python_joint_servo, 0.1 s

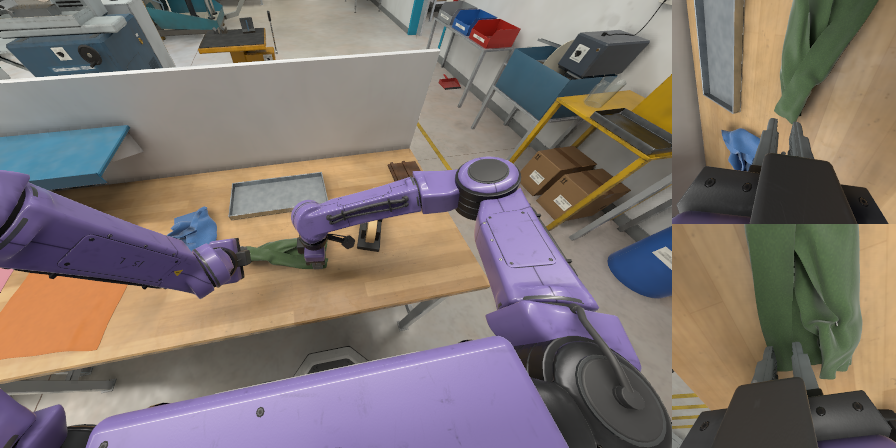R joints 91 20 71 103 -69 -85 25, 418 -10 14, 0 0 -100, 99 -13 0, 23. L joints 150 10 15 142 -135 -36 65, 435 189 86, 57 0 -82, -82 -1 -57, 18. Torso joints 758. Base. Head -10 55. Camera 120 -12 623, 57 -10 -82, -17 -98 0
right.servo_j([1.596, 0.352, 1.233, 1.801, -1.197, -1.481, 0.443])
right.gripper.move(0.023)
left.servo_j([2.619, 0.174, 0.258, 2.473, -2.352, -0.624, 1.132])
left.gripper.move(0.018)
torso.move(0.758)
base.move(0.000, 0.000, 0.000)
head.move(-0.173, 0.960)

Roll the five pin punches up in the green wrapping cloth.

right.servo_j([1.592, 0.350, 1.232, 1.785, -1.197, -1.478, 0.427])
right.gripper.move(0.020)
left.servo_j([2.619, 0.172, 0.257, 2.471, -2.351, -0.621, 1.130])
